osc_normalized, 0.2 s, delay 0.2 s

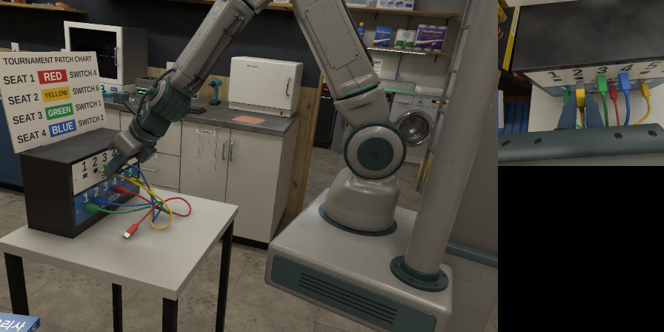R 574 209 145, 60 15 -79, 25 -97 0, 13. Base. Camera -46 743 453, 43 -84 -33, -87 -48 10

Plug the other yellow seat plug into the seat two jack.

[0.059, 0.016, -0.006, 0.014, -0.002, 0.000, 1.00, 0.000, 0.000, 0.000]
